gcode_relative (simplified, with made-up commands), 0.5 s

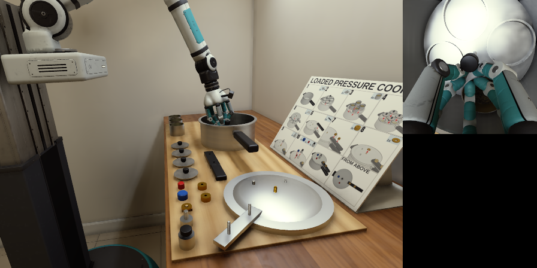R 616 76 77, 22 -11 -97, -86 44 -25, 14, tips 0 -16 145, 17 -3 147, 8 12 146, -9 12 146, -15 -4 147. Base. Camera 375 -828 328, 16 94 -30, 98 -18 -4

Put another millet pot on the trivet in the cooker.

G91 G1 X-1.8 Y0.9 Z24.0 A0.5 B0.9 C0.0 S17.7
M100 (index) -2.2 -1.1 -0.1
M100 (middle) 1.2 1.8 -0.1
M100 (ring) -1.0 1.2 -0.1
M100 (little) 1.2 -1.0 -0.3
